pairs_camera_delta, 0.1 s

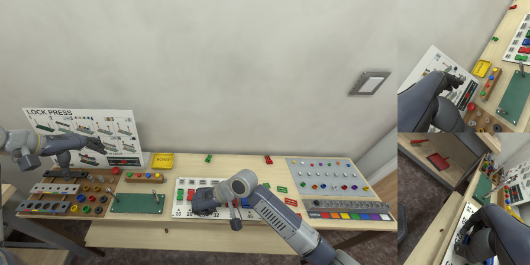R 14 298 632, -1 70 71, -100 -3 1, 7, tips 15 31 124, 16 62 126, 6 44 74, -10 40 66, -22 39 59. L -348 96 528, 0 71 70, -54 59 -60, 96, tips 15 12 123, 21 -106 124, 4 -106 125, -13 -107 122, -28 -104 102. Base. Camera 1482, 0 -71 -70

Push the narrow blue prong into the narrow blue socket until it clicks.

R: position x=+0 y=+0 z=+0 rotation rx=-0.6 ry=+0.1 rz=-0.1 grip=-6 thumb thumb_x=-1 thumb_y=+4 thumb_z=+0 index index_x=+0 index_y=-5 index_z=+0 middle middle_x=+0 middle_y=+0 middle_z=+0 ring ring_x=+0 ring_y=+0 ring_z=-1 little little_x=+0 little_y=+0 little_z=+0 | L: position x=+0 y=+0 z=+0 | base forward=+0 left=+0 turn_left=+0.0
